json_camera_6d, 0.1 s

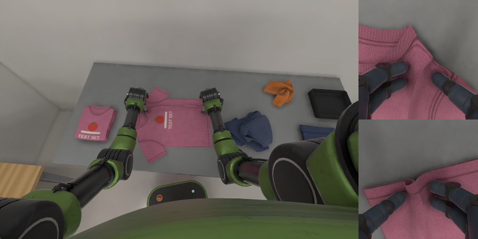R 157 -70 1021, 0 44 90, -19 88 -44, 30, tips 0 -25 145, 12 22 146, -12 22 146. L -211 -75 1024, 0 44 90, -18 -88 43, 30, tips 0 25 145, 12 -22 146, -12 -22 146. Base. Camera 902, 0 -44 -90
{"right": {"position": [0.157, -0.070, 1.021], "rotation": [0.982, 0.169, -0.081, -0.187, 0.880, -0.436], "gripper": 0.030, "thumb": [0.000, -0.025, 0.145], "index": [0.012, 0.022, 0.146], "middle": [-0.012, 0.022, 0.146]}, "left": {"position": [-0.211, -0.075, 1.024], "rotation": [-0.983, 0.163, -0.079, -0.181, -0.883, 0.434], "gripper": 0.030, "thumb": [0.000, 0.025, 0.145], "index": [0.012, -0.022, 0.146], "middle": [-0.012, -0.022, 0.146]}, "base": [0.000, 0.000, 0.000]}

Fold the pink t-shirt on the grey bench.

{"right": {"position": [0.157, -0.068, 1.024], "rotation": [0.982, 0.169, -0.082, -0.187, 0.879, -0.439], "gripper": 0.015, "thumb": [0.000, -0.013, 0.142], "index": [0.012, 0.015, 0.144], "middle": [-0.012, 0.015, 0.144]}, "left": {"position": [-0.212, -0.072, 1.026], "rotation": [-0.983, 0.163, -0.080, -0.181, -0.881, 0.436], "gripper": 0.022, "thumb": [0.000, 0.017, 0.143], "index": [0.012, -0.018, 0.145], "middle": [-0.012, -0.018, 0.145]}, "base": [0.000, 0.000, 0.000]}
